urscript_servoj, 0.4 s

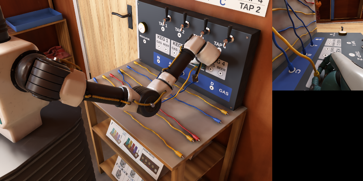R joints 53 25 69 59 -77 -103, 703 -344 158, 72 -9 -68, 12 99 0, 2, tips 22 34 107, 18 57 108, 6 45 63, -10 43 56, -22 42 51. Torso joints 287. Base. Camera -286 -721 754, 65 49 -58, 58 -81 -4
servoj([0.9270, 0.4370, 1.1996, 1.0300, -1.3485, -1.8031])
rq_move(250)
set_thumb([0.022, 0.034, 0.107])
set_index([0.018, 0.057, 0.108])
set_middle([0.006, 0.045, 0.063])
set_ring([-0.010, 0.043, 0.056])
set_little([-0.022, 0.042, 0.051])
set_torso([0.287])
set_base([0.000, 0.000, 0.0000])

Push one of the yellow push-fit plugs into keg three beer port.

servoj([0.9408, 0.4279, 1.1810, 1.0100, -1.3414, -1.8045])
rq_move(255)
set_thumb([0.021, 0.060, 0.088])
set_index([0.024, 0.032, 0.090])
set_middle([0.006, 0.044, 0.063])
set_ring([-0.011, 0.042, 0.056])
set_little([-0.021, 0.041, 0.051])
set_base([0.000, 0.000, 0.0002])
